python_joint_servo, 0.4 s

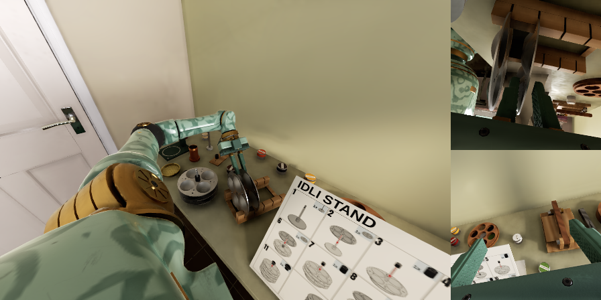R joints 30 110 19 135 -105 64 28, 440 -296 455, 85 18 -50, 22 -98 1, 110. L joints 40 78 -32 86 -92 113 47, 411 415 146, -9 -70 -71, 99 -14 1, 19. Torso joints 283. Base. Head 59 34. Camera 134 76 536, 43 70 -56, 85 -52 0
right.servo_j([0.520, 1.925, 0.331, 2.356, -1.825, 1.120, 0.496])
right.gripper.move(0.110)
left.servo_j([0.699, 1.367, -0.556, 1.504, -1.610, 1.973, 0.825])
left.gripper.move(0.019)
torso.move(0.283)
base.move(0.000, 0.000, 0.000)
head.move(1.022, 0.599)

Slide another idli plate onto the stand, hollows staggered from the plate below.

left.servo_j([0.701, 1.364, -0.557, 1.502, -1.613, 1.975, 0.825])
left.gripper.move(0.000)
head.move(1.021, 0.598)
